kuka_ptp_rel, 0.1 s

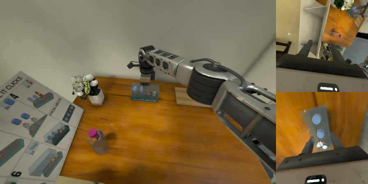R joints 80 -10 -91 25 -95 81 -52, 581 -8 76, 0 0 -100, 100 -7 0, 54. L joints 119 118 -86 106 -62 111 10, 225 472 301, 23 -47 -85, 8 -86 50, 64. Torso joints 380. Base. Camera 121 5 506, 71 4 -70, 6 -100 0

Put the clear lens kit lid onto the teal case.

R: PTP_REL {A1 -0.24, A2 -0.29, A3 -0.04, A4 -0.70, A5 -0.02, A6 -0.23, A7 -0.40}
R: GRIP(43.7)
